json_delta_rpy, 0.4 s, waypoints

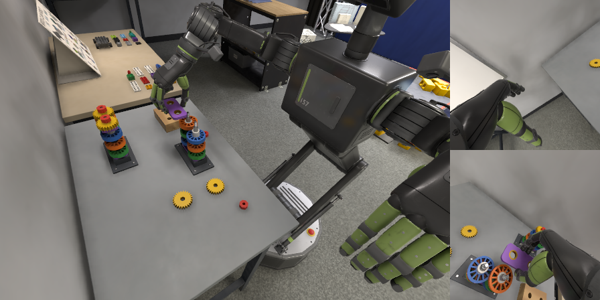R 495 -201 205, 0 0 -100, 100 -1 0, 39, tips 15 18 124, 24 73 126, 7 73 125, -10 42 56, -21 40 53. L 417 326 309, 0 0 -100, -100 0 0, 96, tips 15 12 123, 21 -106 124, 4 -106 125, -13 -107 122, -28 -104 102. Base. Camera 669 310 565, -42 -57 -71, -84 53 7

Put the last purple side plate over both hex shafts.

{"right": {"position": {"x": -25.6, "y": 25.4, "z": -4.3}, "grip": 0.26, "thumb": {"thumb_x": 1.0, "thumb_y": 11.8, "thumb_z": -1.9}, "index": {"index_x": -0.7, "index_y": -6.5, "index_z": -1.6}, "middle": {"middle_x": -0.1, "middle_y": -3.7, "middle_z": -1.0}, "ring": {"ring_x": -0.5, "ring_y": -0.4, "ring_z": 0.1}, "little": {"little_x": 0.7, "little_y": -0.1, "little_z": 0.4}}, "left": {"position": {"x": 0.0, "y": 0.1, "z": 0.0}}, "base": {"forward": -0.1, "left": -0.2, "turn_left": 0.0}}
